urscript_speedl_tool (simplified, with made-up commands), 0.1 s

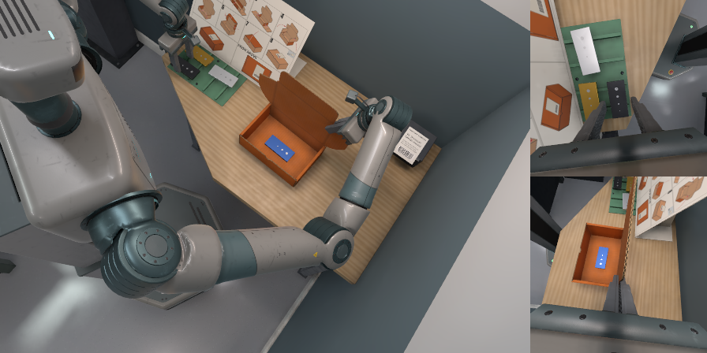R 280 1039 477, -32 91 26, 64 1 77, 2. L -186 1183 774, 0 100 -1, -59 -1 -81, 58. Base. Camera 2099, 8 95 29, 100 -8 0

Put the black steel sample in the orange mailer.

right: speedl(in_tool([0.000, 0.000, 0.000, 0.00, 0.00, 0.00]), a=5)
right: rq_move(255)
left: speedl(in_tool([0.000, -0.007, 0.082, 0.00, 0.00, 0.00]), a=5)
left: rq_move(139)
set_base([0.000, 0.000, 0.00])
